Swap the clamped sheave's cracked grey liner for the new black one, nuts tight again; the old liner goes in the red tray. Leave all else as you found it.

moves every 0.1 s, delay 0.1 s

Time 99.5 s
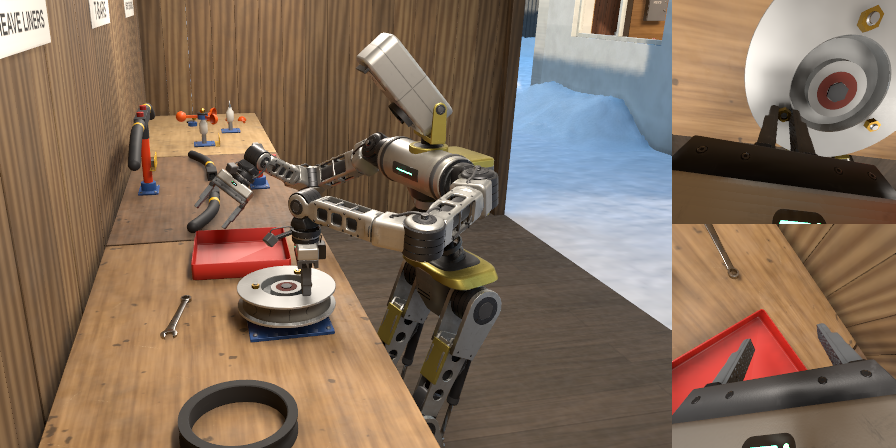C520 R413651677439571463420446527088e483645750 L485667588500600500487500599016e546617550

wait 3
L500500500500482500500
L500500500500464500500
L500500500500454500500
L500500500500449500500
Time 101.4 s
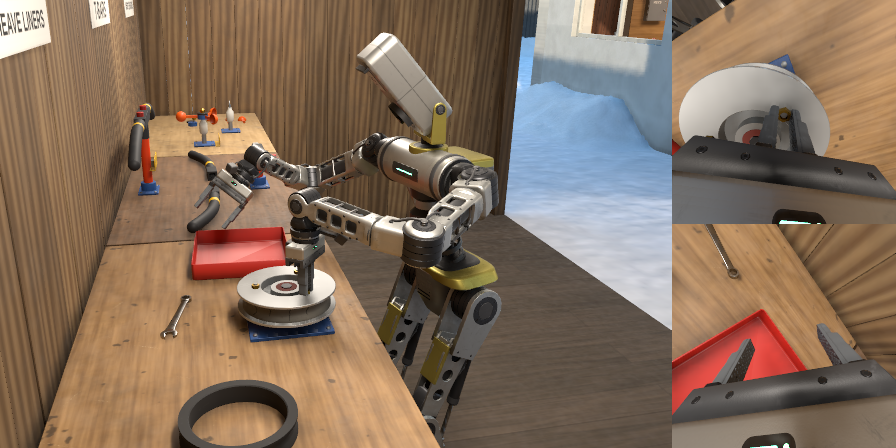C520 R413651677439571463420446527088e483645750 L485667588500600500467500406016e545621550

L500499500500446501500
L500499500500446500500
L500499500500446500500e500500500
L500499500500446501500
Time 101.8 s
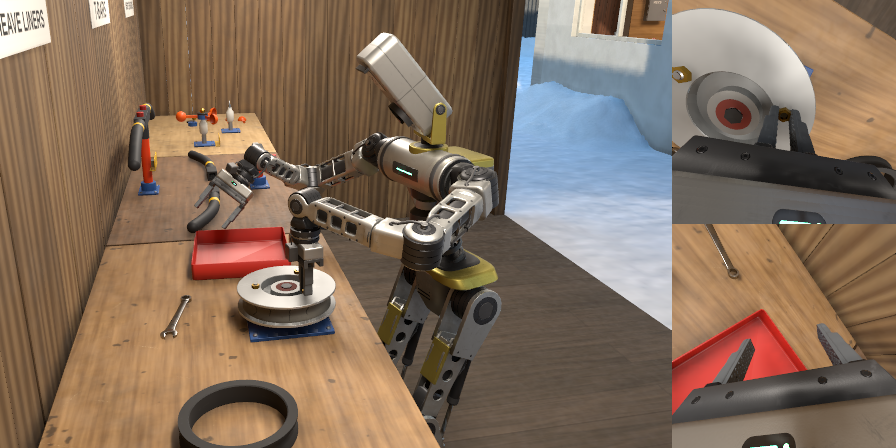C520 R413651677439571463420446527088e483645750 L485667588500600500546500411016e545622551

L500499500500446500500
L500499501500447500500
L500499501500451501500
L500499500500458500500
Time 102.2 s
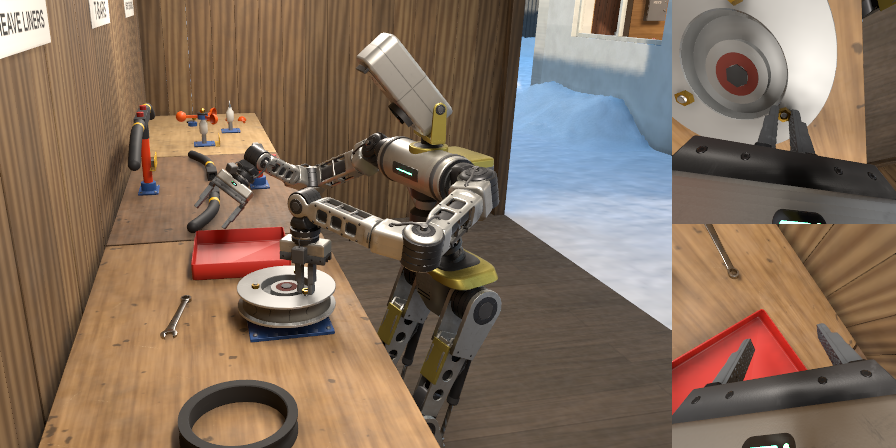C520 R413651677439571463420446527088e483645750 L485667588500600500596500472016e545623551

L500499500500475500500
L500498500
hold
hold
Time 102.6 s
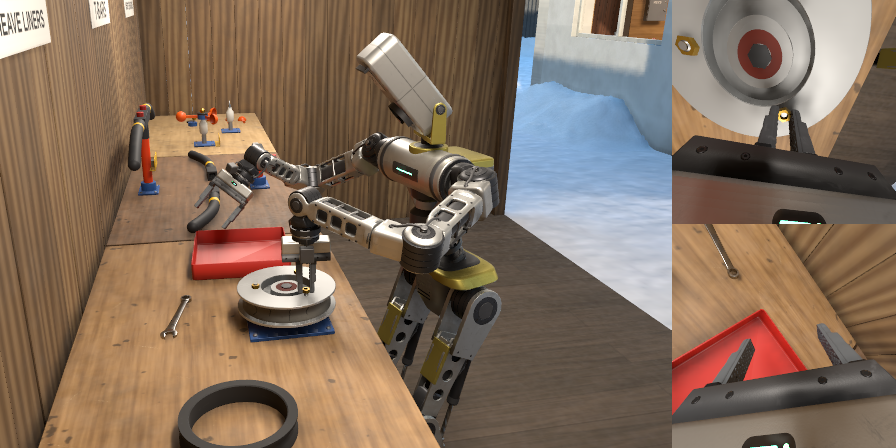C520 R413651677439571463420446527088e483645750 L485666588500600499599500511016e545624551

L500499500
hold
hold
hold
L500491495500506500500
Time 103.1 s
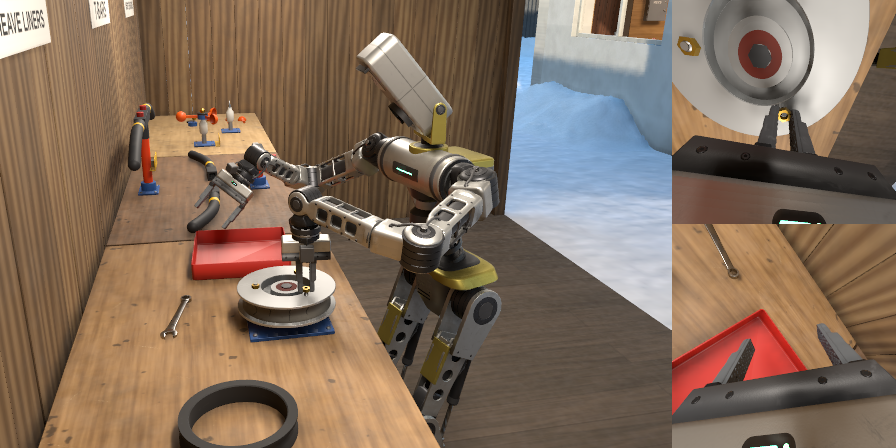C520 R413651677439571463420446527088e483645750 L485665588500600499599500511016e545624551

L500482487500515500500e504481494
L500486474500531500500e511480490
L500495464501545500500e514488490
L500500458501551499500
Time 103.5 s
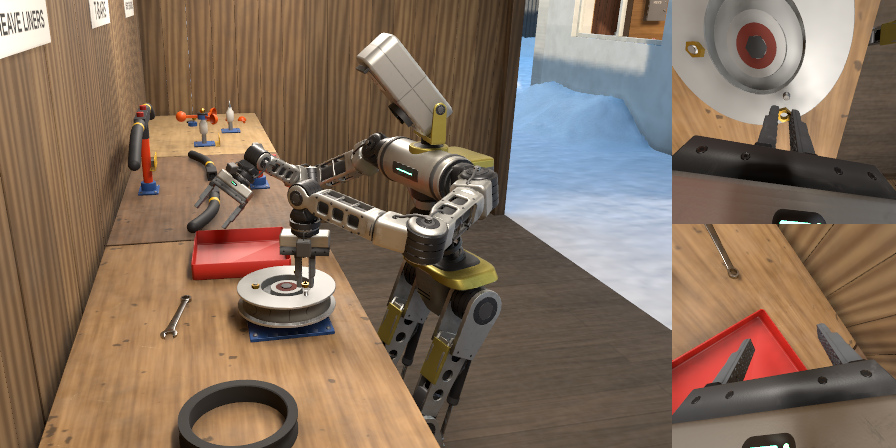C520 R413651677439571463420446527088e483645750 L485660582499600499599500486016e547618549

L500500457500552500500
L500501458499553501500
L500504458499553501500
L499515462500548500500
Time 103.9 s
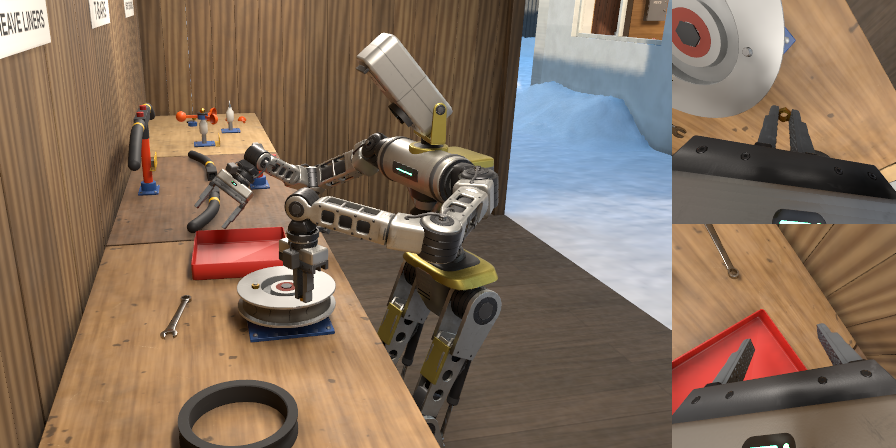C520 R413651677439571463420446527088e483645750 L484661564500600500561500421016e553616545

L499529468500540500500
L500542481500525500500
L500549493
L500547500499502500500
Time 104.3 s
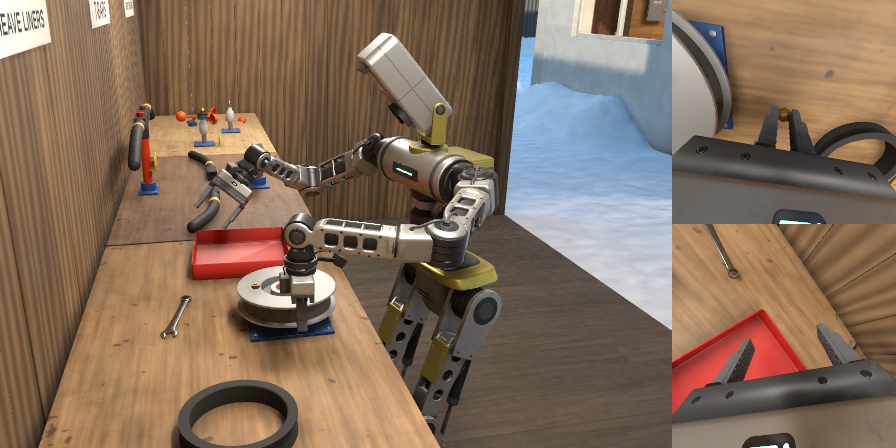C520 R413651677439571463420446527088e483645750 L484672550500600501508501400016e556620544

L500540501
L500527501
L500517500
L500508500
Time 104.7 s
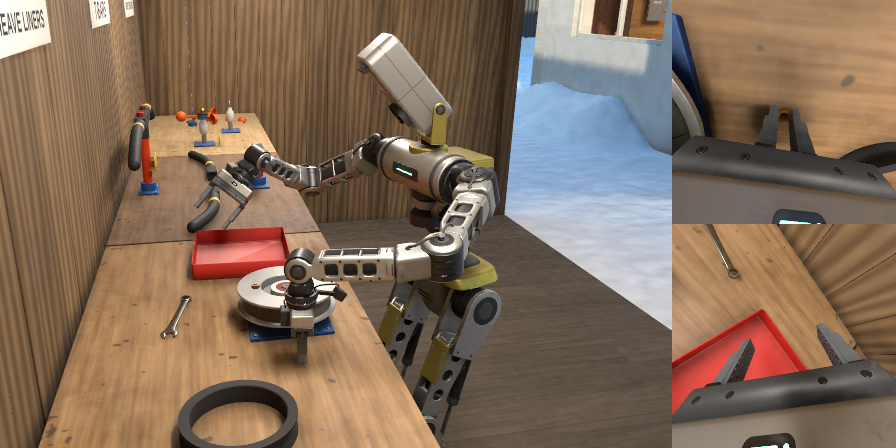C520 R413651677439571463420446527088e483645750 L484689551500600500507500400016e555627546

hold
hold
L500501500500500500516
hold
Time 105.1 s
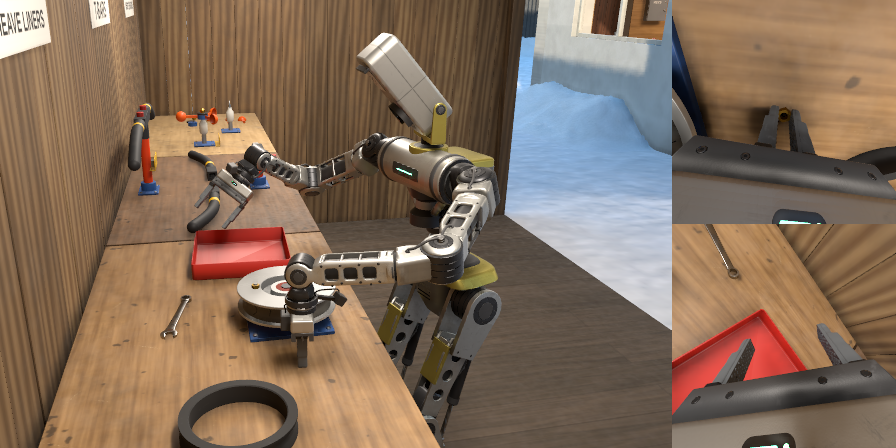C520 R413651677439571463420446527088e483645750 L484691550500600500507500400016e555628546

hold
hold
L500498500
L500487500
L500473500
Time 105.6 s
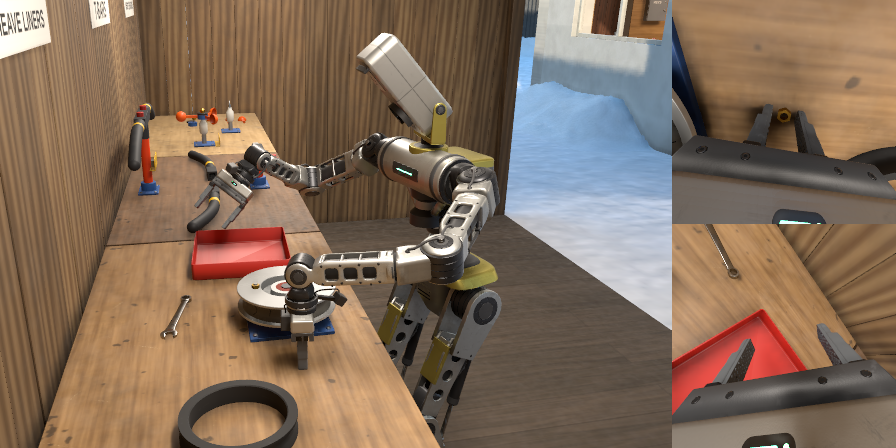C520 R413651677439571463420446527088e483645750 L484691550500600500507500400032e555628546

L500460500
L500453501500501500500
L499450506501508500500
L499454513501517500500
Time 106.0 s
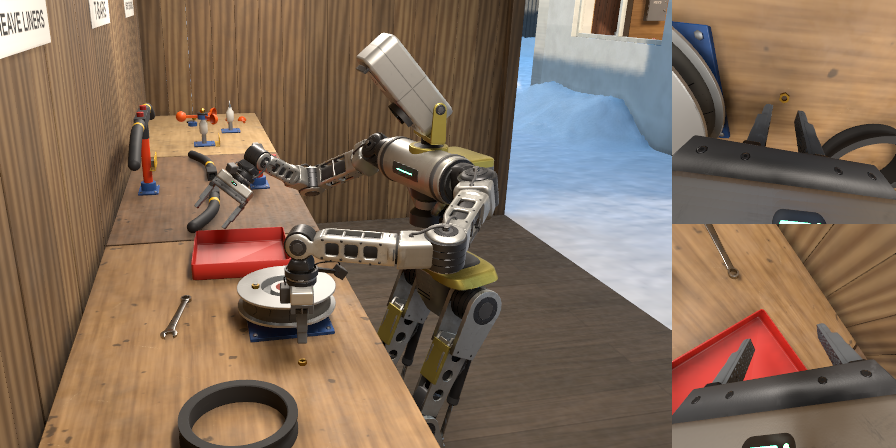C520 R413651677439571463420446527088e483645750 L484673551500600500505500400032e556621545

L497467526500532500500
L496482537500545500500
L496493541500550500500
L496498541500551500500
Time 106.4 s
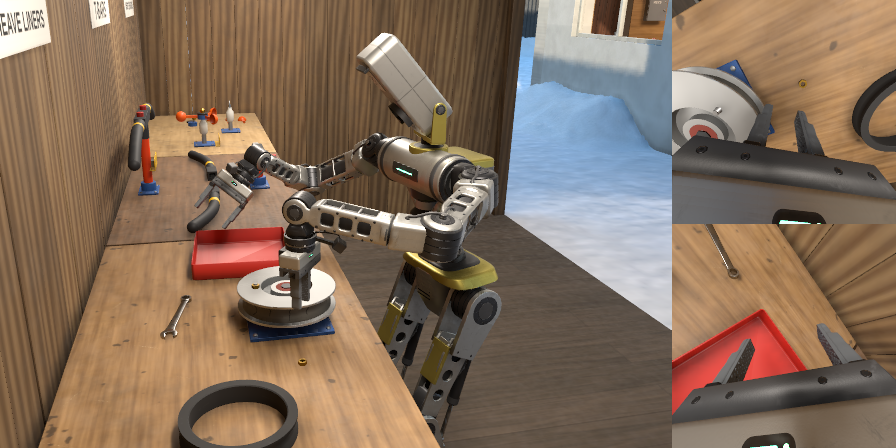C520 R413651677439571463420446527088e483645750 L483660563500600501453500412032e553616545

L496500541500552500500
L496501541500552500500
L496500541500552500500
L496500541500552500500e482497512
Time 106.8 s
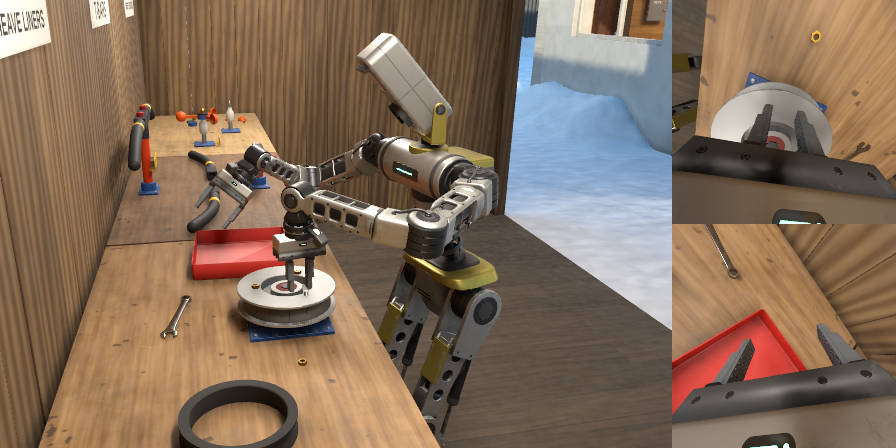C520 R413651677439571463420446527088e483645750 L481660581500600500404500471032e546616549

L496500541500551500500e480495514
L496500542500551500500
L496500542501552500500
L496500541501552500500
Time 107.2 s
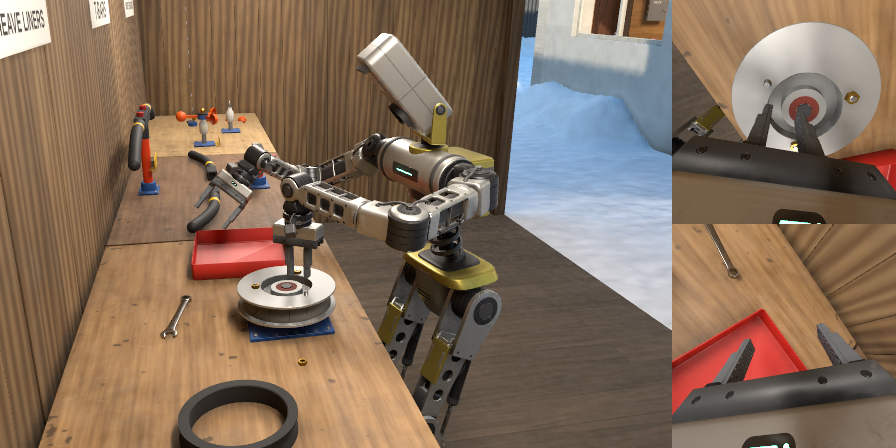C520 R413651677439571463420446527088e483645750 L480660600500600500412500547032e538614555

L496500540500551500500
L496501538500548501500
L497509529500537500500
L498517518500524500500
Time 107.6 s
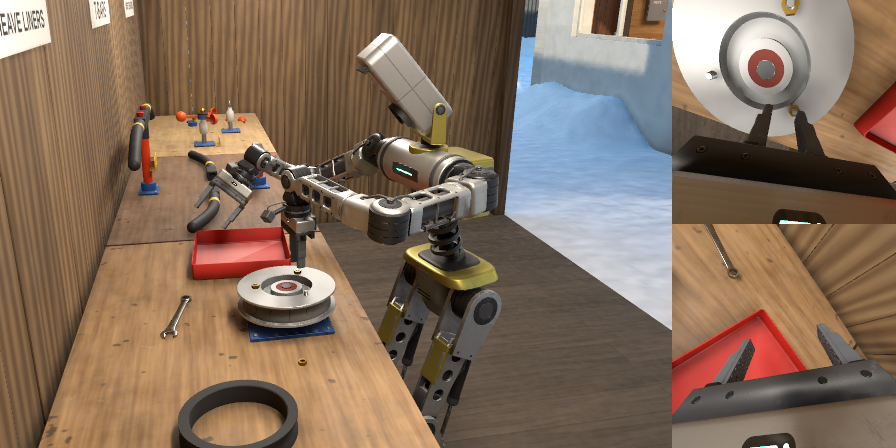C520 R413651677439571463420446527088e483645750 L479661617500600500466500594032e529614564

L499519509501511500500
L500515503501503500468
L500508500
L500503499
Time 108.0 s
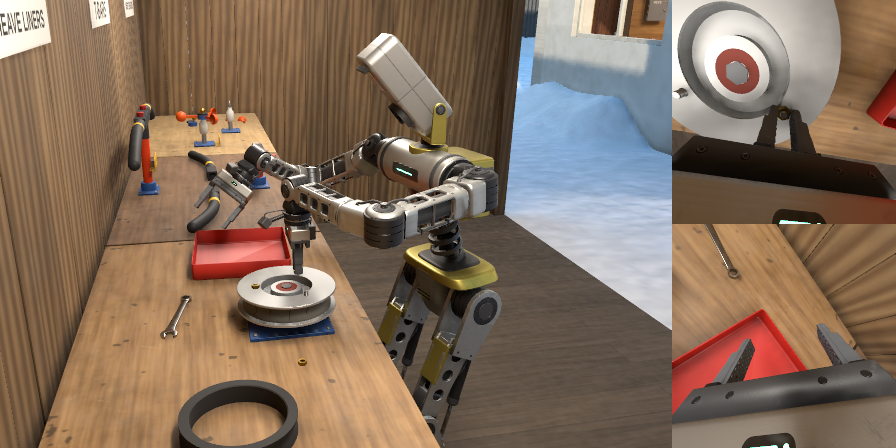C520 R413651677439571463420446527088e483645750 L478667620500600500481500598016e527617567

L500503500500500500500
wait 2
L500503500500482500500
L500503500500464500500
L500503500500454500500
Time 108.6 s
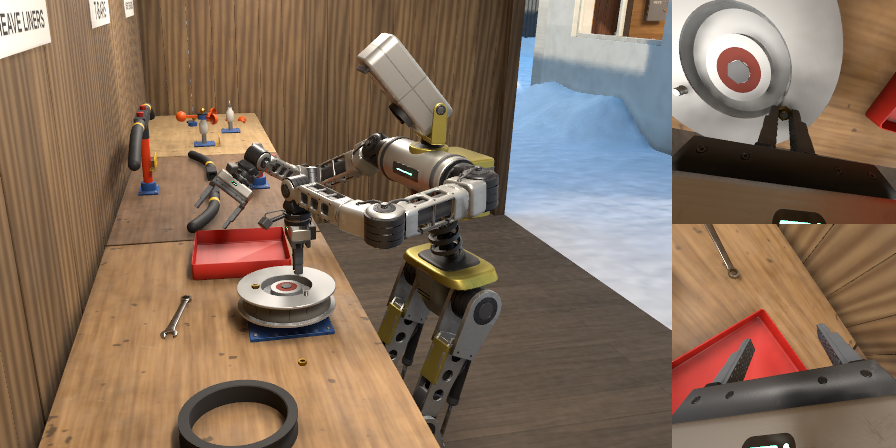C520 R413651677439571463420446527088e483645750 L478667620500600500471500596016e527618567

L500503500500450500500
L500503500500447500500
L500503500500447500500
L500503500500447500500
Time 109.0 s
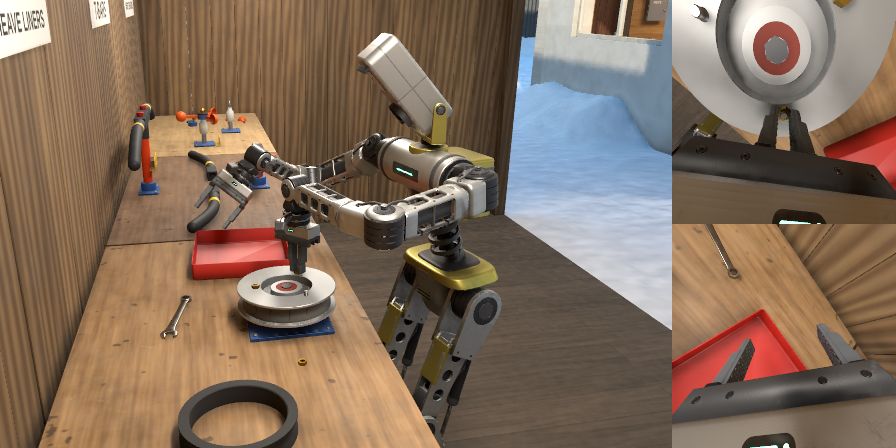C520 R413651677439571463420446527088e483645750 L478667620500600500415500553016e527618567

L500503500500447500500
L501503499500447500500
L501503499501447500500
L501503500501447500500
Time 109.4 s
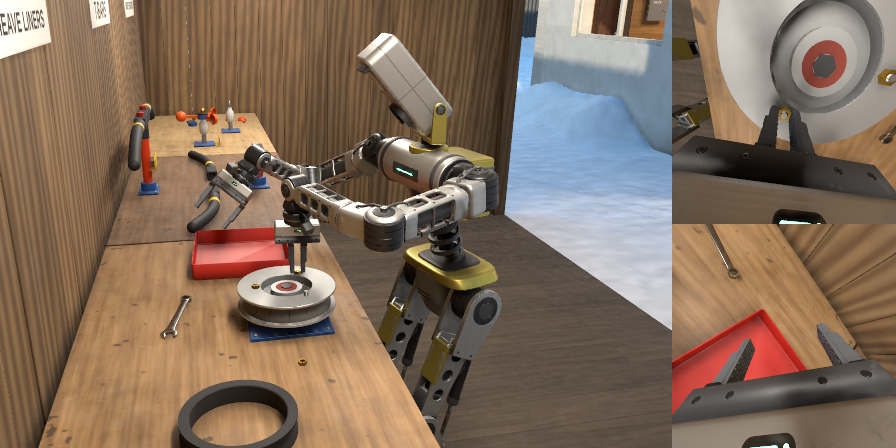C520 R413651677439571463420446527088e483645750 L478667620500600500402500478016e527620568

L501503500500447499500
L501503500500447499500
L501503500500447499500
L501503500501448499500e501509501
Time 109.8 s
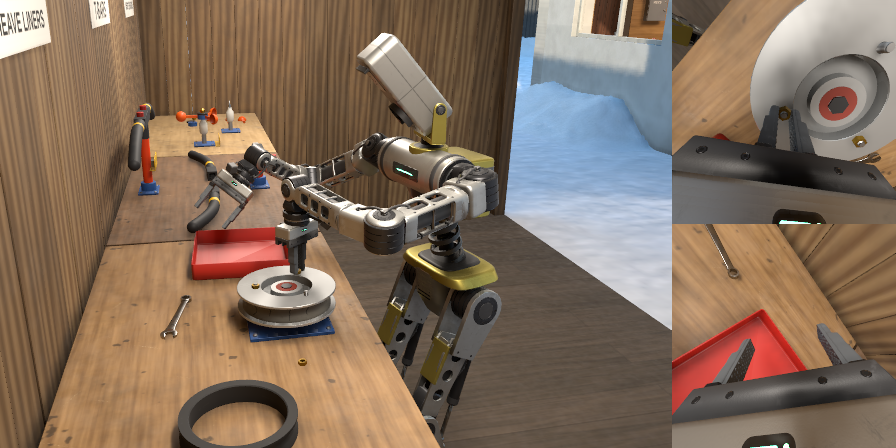C520 R413651677439571463420446527088e483645750 L478667620499600500446500416016e527621568

L501503500501448499500
L501502500500447499500
L501502500500447499500
L501502500500447499500e501502500
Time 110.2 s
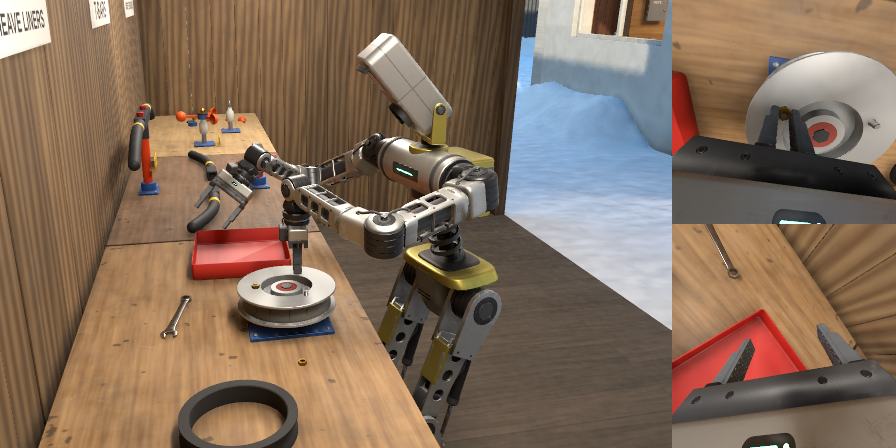C520 R413651677439571463420446527088e483645750 L478667620499600500521500402016e527624568

L501502500501447499500e500496499
L501502501501447499500
L501502501500447499500
L501502501500447500500
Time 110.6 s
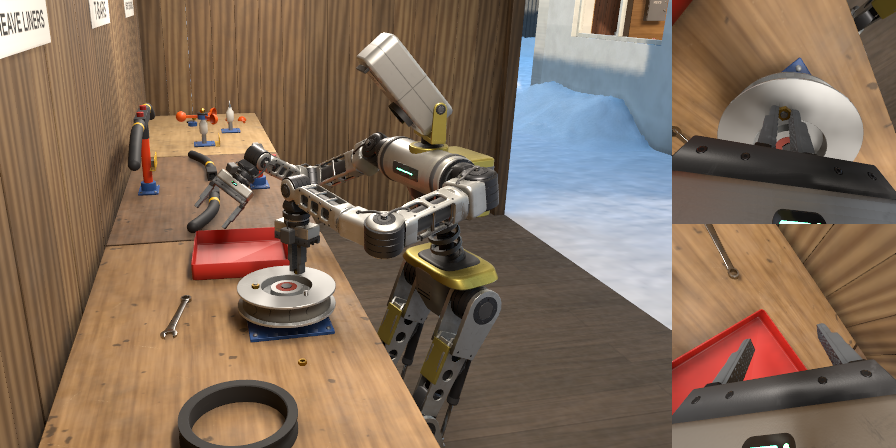C520 R413651677439571463420446527088e483645750 L478667620500600500584500445016e527623568

L501502501500448500500
L501502501501452500500
L501502501501458500510
L501502501501474499509
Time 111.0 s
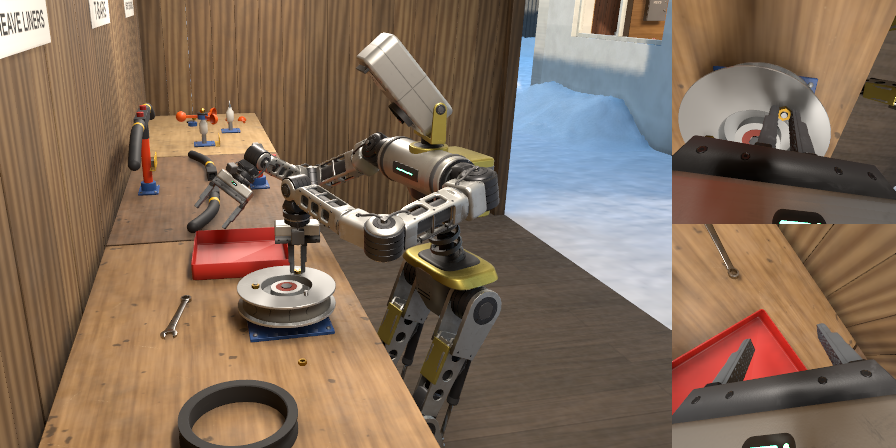C520 R413651677439571463420446527088e483645750 L478667620499600500599501517016e528625569

hold
hold
hold
hold
L500500500500517500500
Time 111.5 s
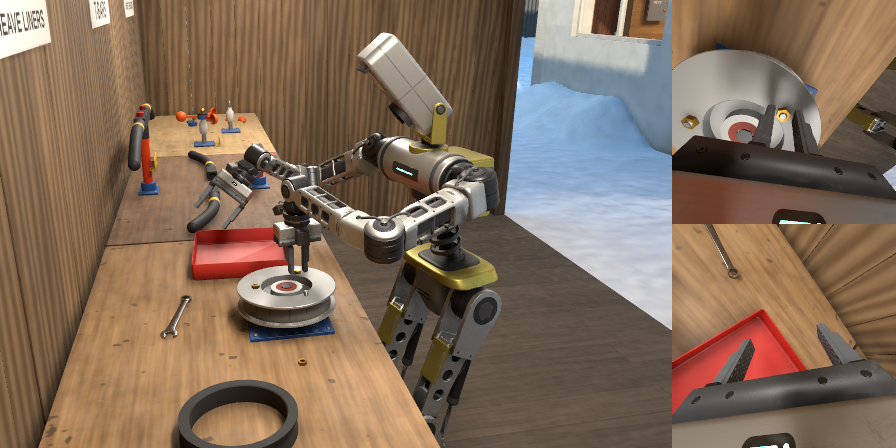C520 R413651677439571463420446527088e483645750 L479668620500600501592499539025e528626569

L500500500500536501500
L499500500500547501500
L500500500499552500500
L500500500499555500500
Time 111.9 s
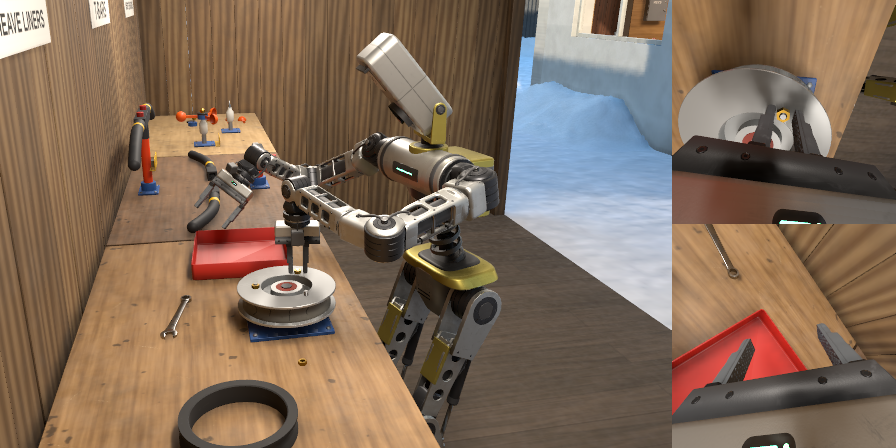C520 R413651677439571463420446527088e483645750 L478668620500600501600500495025e528625568

L500500500500556500500
L500500499501556500500
L500501499500556500500
L500501500500555501500
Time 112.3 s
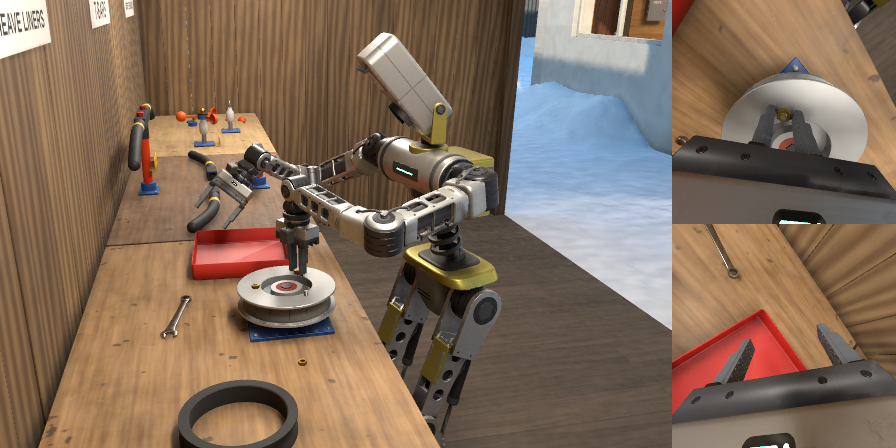C520 R413651677439571463420446527088e483645750 L478668620500600500564500423025e528622568

L500500501500555501500
L500499500500556500500
L500500500500556500500
L500500500500556500500
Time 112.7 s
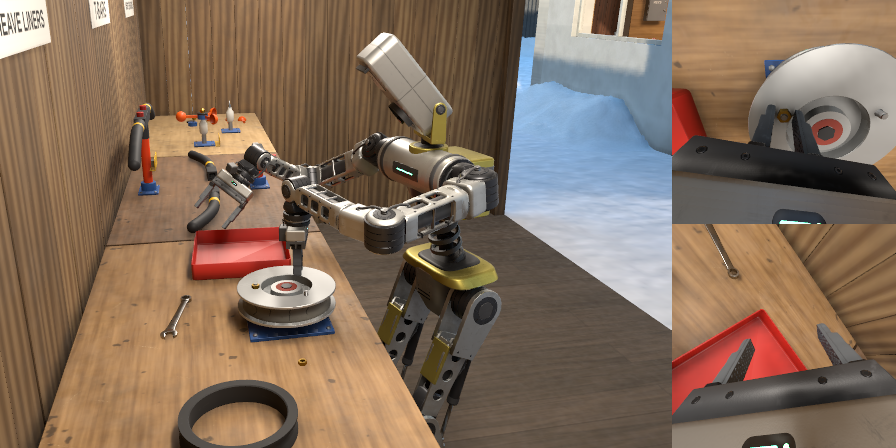C520 R413651677439571463420446527088e483645750 L478668620500600500485500401025e527620567

L500500500500555500500
L500500500500555500500
L500500500500556500500
L500500500500556500500
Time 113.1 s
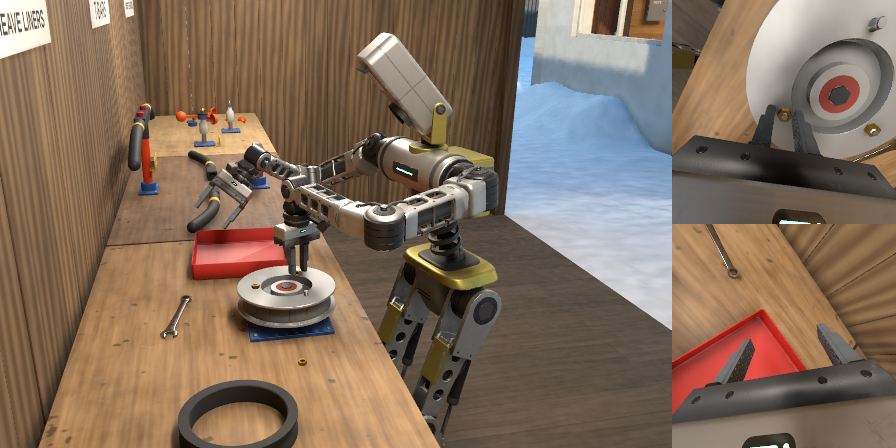C520 R413651677439571463420446527088e483645750 L478668620500600500417500444025e527619567

L500500500500556500500
L500500500500556500500
L500500500500555500500
L500500500500555500500
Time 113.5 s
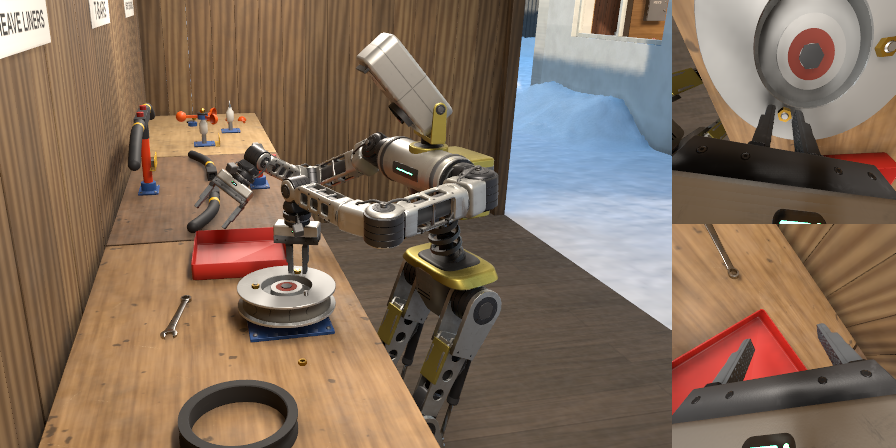C520 R413651677439571463420446527088e483645750 L478668620500600500403500525025e527617567

L500500500501556500500
L500500500501556500500
L500500499500554500500
L500500500500550501500
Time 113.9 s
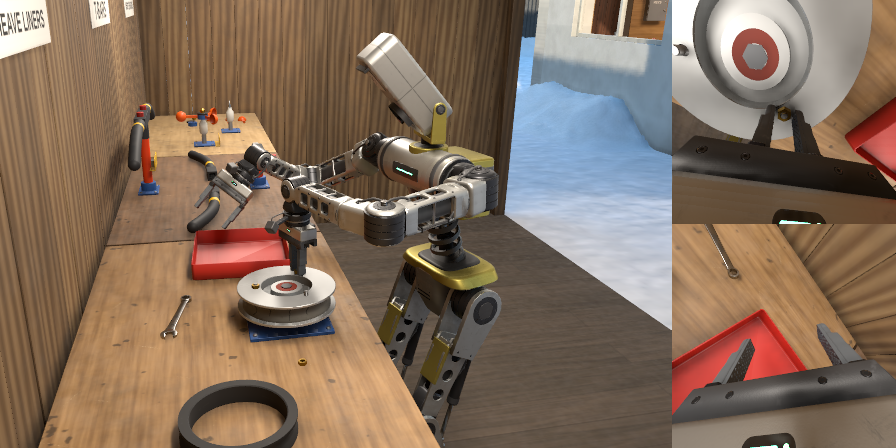C520 R413651677439571463420446527088e483645750 L478668620500600501454499589025e527616567

L500500500500542501500
L500500500500525500500
hold
hold
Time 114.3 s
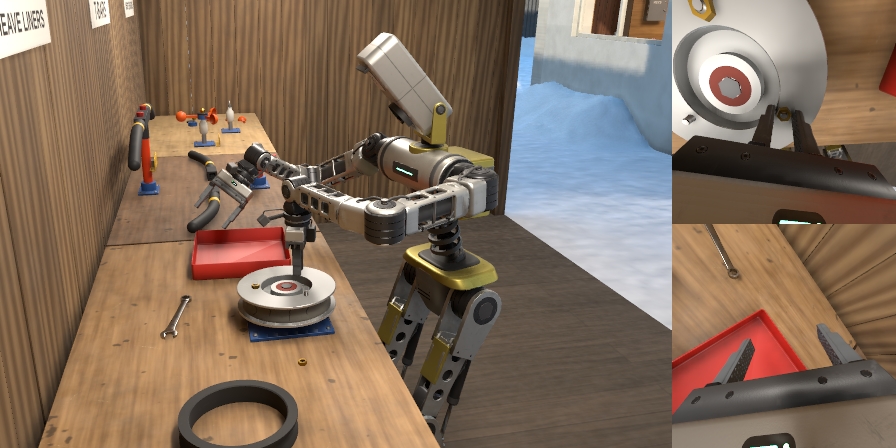C520 R413651677439571463420446527088e483645750 L478668620500600501511499599025e527615567

L500500500500500500483
hold
hold
hold
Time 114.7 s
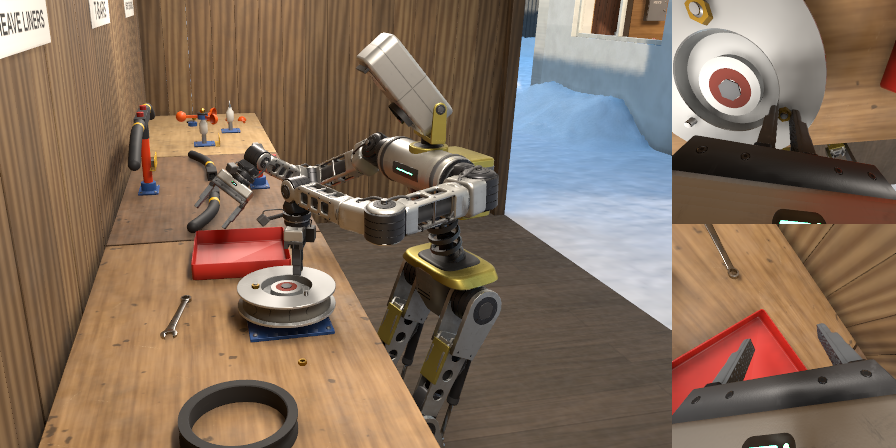C520 R413651677439571463420446527088e483645750 L478668620500600501512499599016e527615567

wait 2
L500500500500482500500
L500500500500464500500
L500500500500453500500
L500500500500448500500
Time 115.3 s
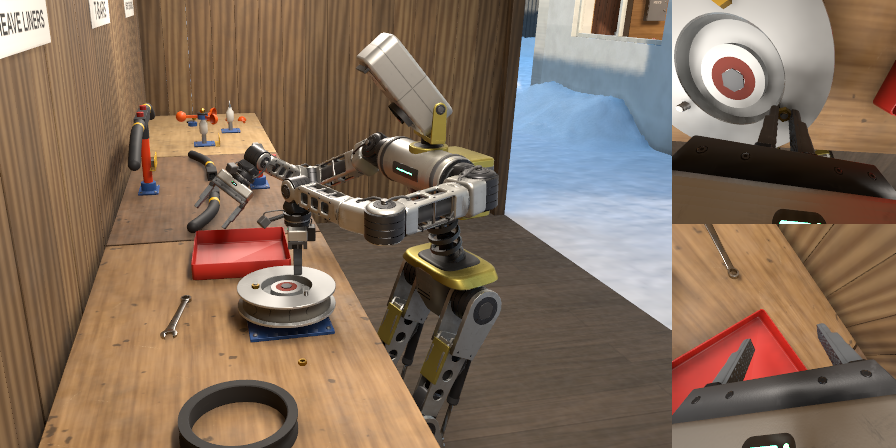C520 R413651677439571463420446527088e483645750 L478668620500600501486499599016e527616567

L500500500500445499500
L500500500500444499500
L500500500500444500500
L500500500500444500500
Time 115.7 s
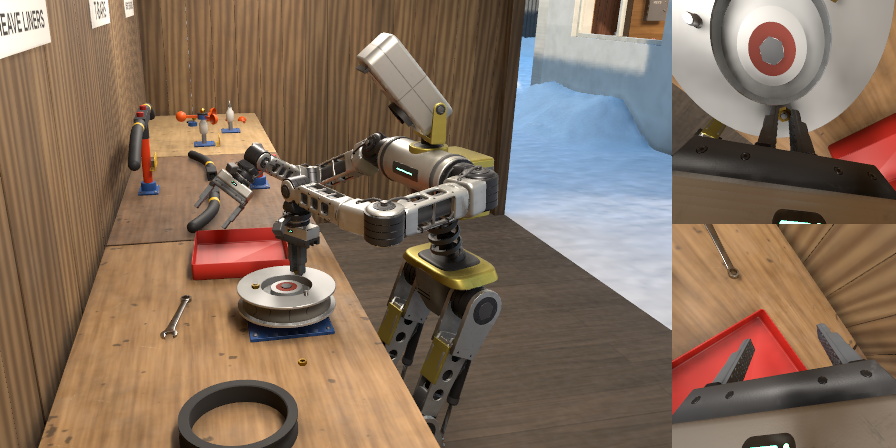C520 R413651677439571463420446527088e483645750 L478668620500600500419500558016e527616567

L500500500500445500500
L501500499500445499500
L501500499500444499500
L501500499500444499500
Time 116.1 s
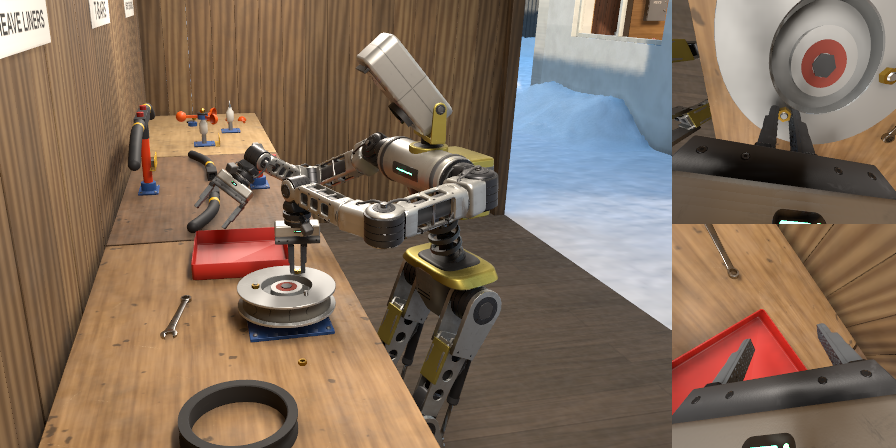C520 R413651677439571463420446527088e483645750 L478668620500600500402500479016e527617567

L501500500500444499500e500506501
L501500500500444499500
L501500500500445499500
L501500500500445500500
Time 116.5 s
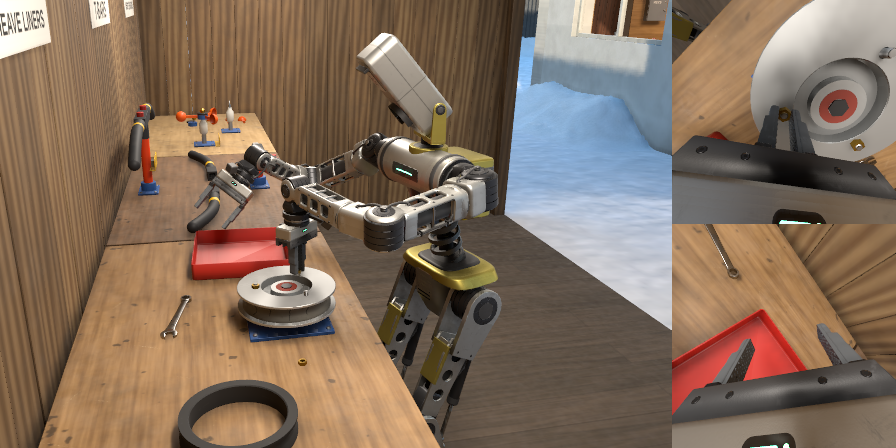C520 R413651677440571463420446527088e483645750 L478668620500600500451500413016e527619567

L501500500500444500500
L501500500501444499500
L501500500501444500500
L501500500500445500500
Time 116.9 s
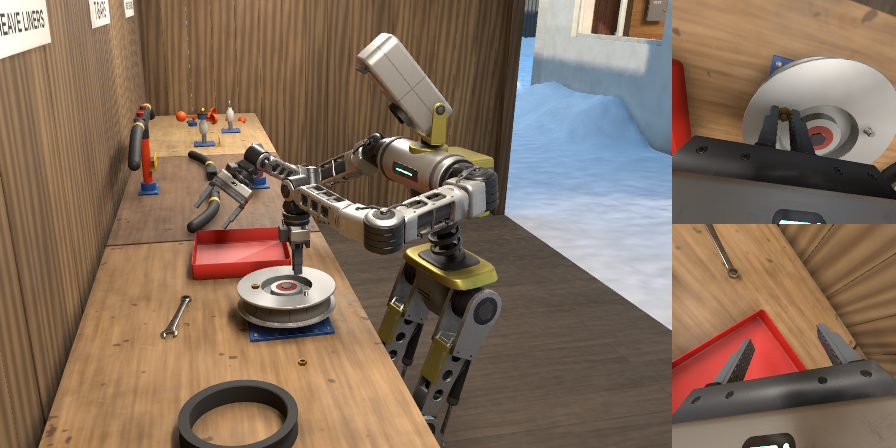C520 R413651677440571463420446527088e483645750 L478668620500600500532500405016e527621568

L501500501500445499500
L501500501500444499500
L501500501501444500500
L501500501501446500500
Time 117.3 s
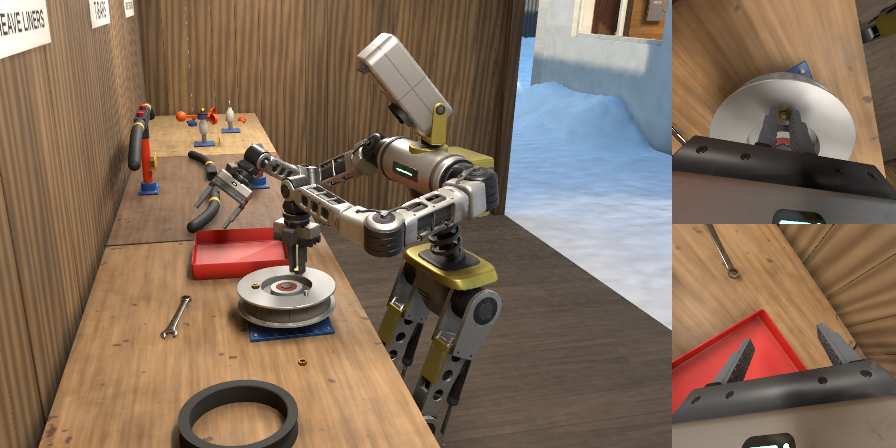C520 R413651677439571463420446527088e483645750 L478668620500600500592500460016e527623568

L501500501500450499500e500509503
L501500501500458499510
L501500501501475500509
hold
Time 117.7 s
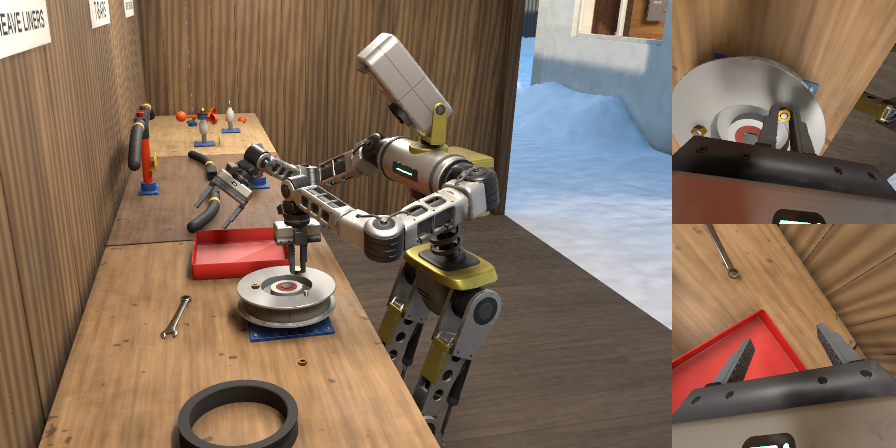C520 R413651677439571463420446527088e483645750 L478667620500600500595500532021e528626569

hold
hold
hold
L499500500500517500500
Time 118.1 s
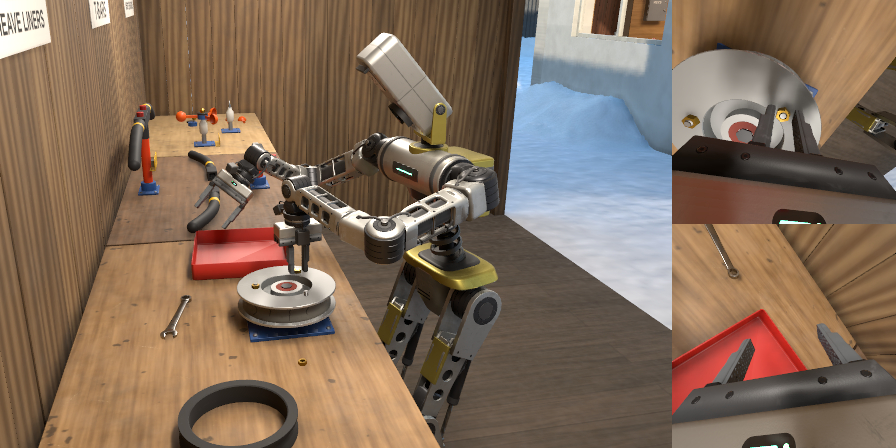C520 R413651677439571463420446527088e483645750 L479668620500600501592500539025e528626569

L499500500500536500500
L500500500499547500500
L500500500499553500500
L500500500500555500500
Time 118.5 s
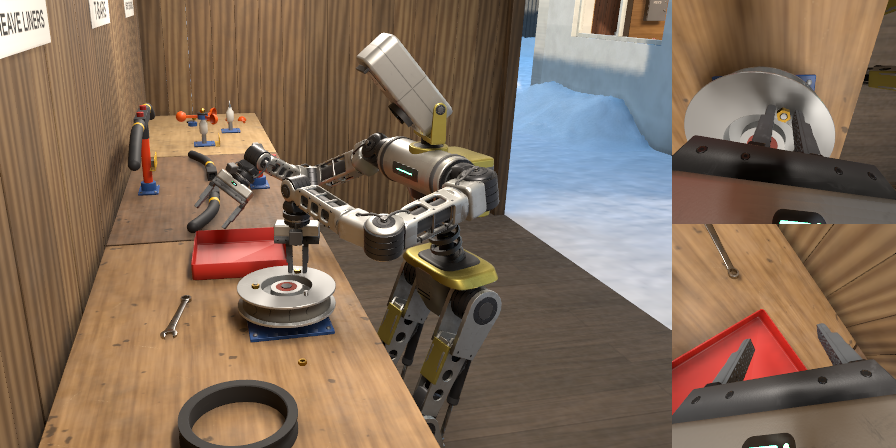C520 R413651677439571463420446527088e483645750 L478668620500600500599500485025e528625568

L500500500501555500500
L500500500500556500500
L500500500500556501500
L500500500500556501500
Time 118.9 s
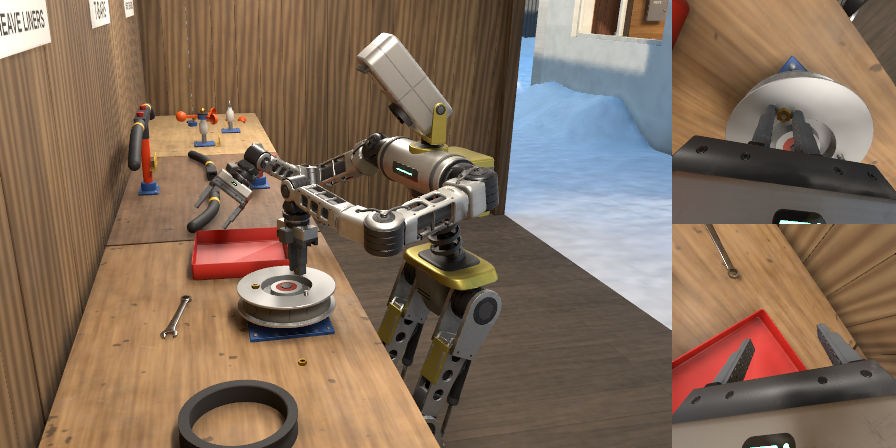C520 R413651677439571463420446527088e483645750 L478668620500600500555500417025e527622568

L500500499500556500500
L500500500500555500500
L500500500500555500500
L500500500500556500500
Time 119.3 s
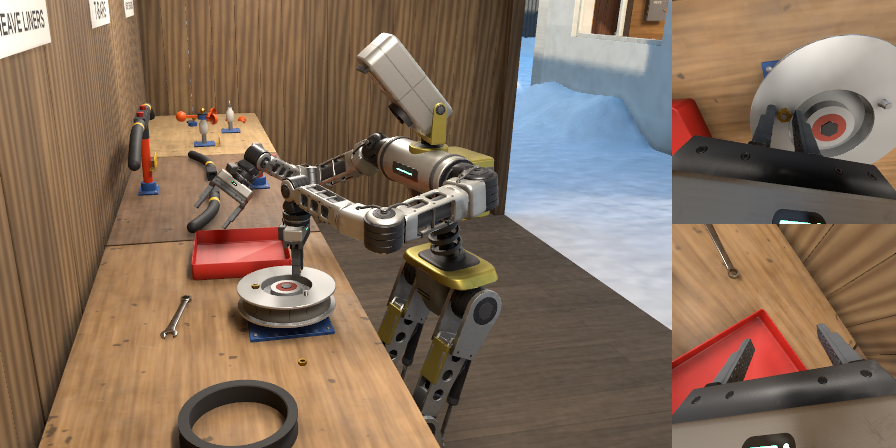C520 R413651677439571463420446527088e483645750 L478668620500600500475500403025e527620567

L500500500500556500500
L500500500500556500500
L500500500500556500500
L500500500500555500500
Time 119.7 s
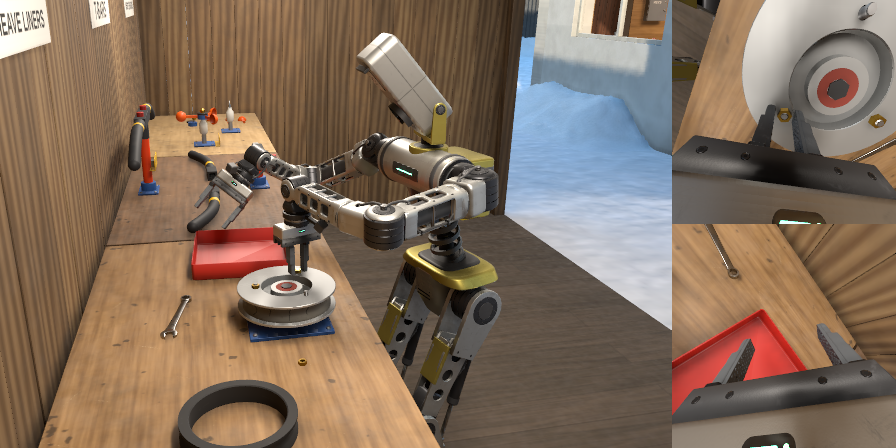C520 R413651677439571463420446527088e483645750 L478668620500600500411500454025e527618567

L500500500500555500500
L500500500501556500500
L500500500501556500500
L500500500500555501500
